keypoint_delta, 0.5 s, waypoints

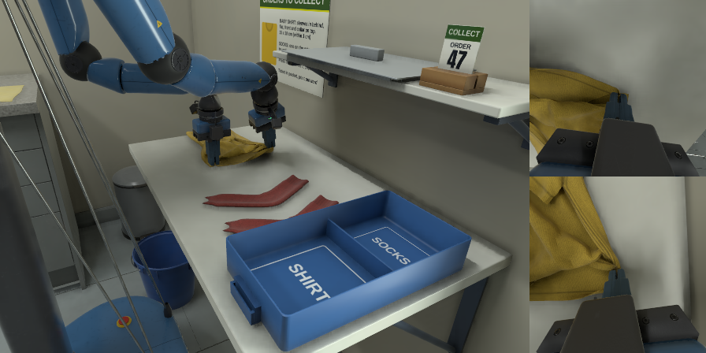R 20 394 1038, 10 94 33, 86 -25 44, 2. L -143 422 969, 0 100 1, -88 1 -47, 4. Base. Camera 1257, 1 44 90, 100 -1 0

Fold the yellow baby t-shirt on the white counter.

R500500500504499502497502498 L501502501504500501496500497 B500500500
